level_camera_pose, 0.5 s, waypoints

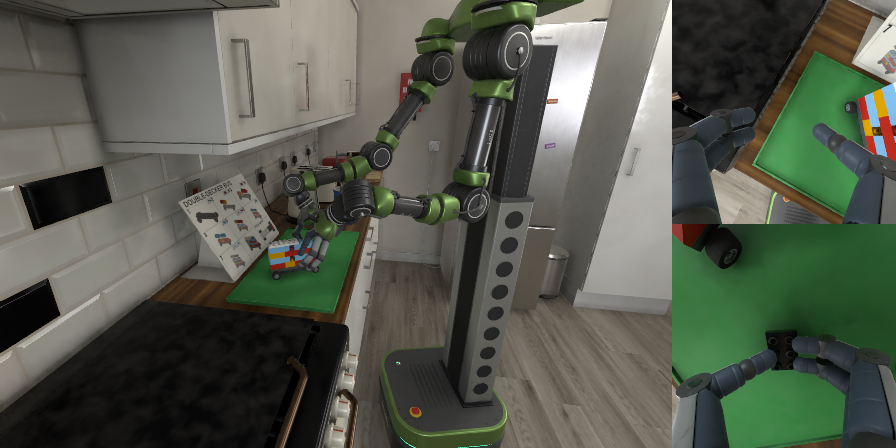R -102 512 1124, -5 100 -2, -96 -4 28, 15, tips 0 -16 129, 12 16 131, -12 16 131. L -92 401 791, -57 81 -13, -23 0 97, 60, tips 0 39 137, 12 -38 138, -12 -38 138. Base. Camera 1460, 0 35 94, 100 0 0
R474628531495600498404496528015t500500500i500500500m500500500 L477600448443581487477500597060t500500500i500500500m500500500 B500500500

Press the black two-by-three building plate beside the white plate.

R476610520484598488418493557000t500512492i500490495m500491496
